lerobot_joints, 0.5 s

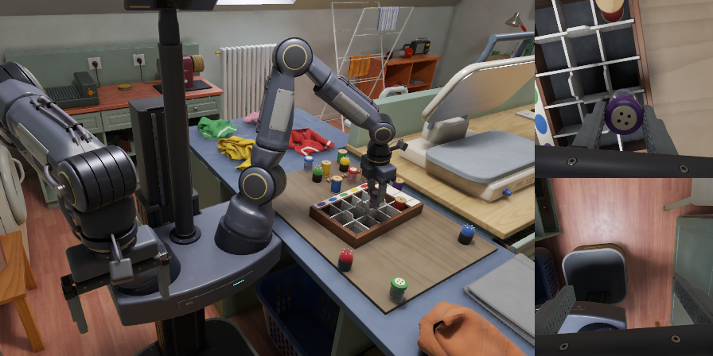R joints 6 1 17 97 -20 86 13, 370 -247 1136, 0 0 -100, 0 -100 0, 110. L joints 32 -7 -27 114 -21 48 29, 188 534 991, 3 14 -99, 98 -20 0, 39. Torso joints 514. Base. Camera 813 -304 1598, -71 49 -50, 55 84 4
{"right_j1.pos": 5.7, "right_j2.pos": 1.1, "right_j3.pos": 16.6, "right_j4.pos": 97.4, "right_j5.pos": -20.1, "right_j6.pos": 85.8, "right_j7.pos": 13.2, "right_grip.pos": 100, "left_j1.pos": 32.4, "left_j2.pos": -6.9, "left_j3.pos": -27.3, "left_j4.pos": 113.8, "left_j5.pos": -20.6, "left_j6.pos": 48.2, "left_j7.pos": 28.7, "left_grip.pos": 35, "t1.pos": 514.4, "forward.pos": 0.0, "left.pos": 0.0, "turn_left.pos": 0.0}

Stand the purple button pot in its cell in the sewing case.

{"right_j1.pos": 5.7, "right_j2.pos": 1.1, "right_j3.pos": 16.6, "right_j4.pos": 97.3, "right_j5.pos": -20.0, "right_j6.pos": 85.8, "right_j7.pos": 13.2, "right_grip.pos": 100, "left_j1.pos": 37.5, "left_j2.pos": -20.4, "left_j3.pos": -19.2, "left_j4.pos": 129.7, "left_j5.pos": -27.6, "left_j6.pos": 47.8, "left_j7.pos": 36.3, "left_grip.pos": 30, "t1.pos": 514.1, "forward.pos": 0.1, "left.pos": -0.1, "turn_left.pos": 0.0}
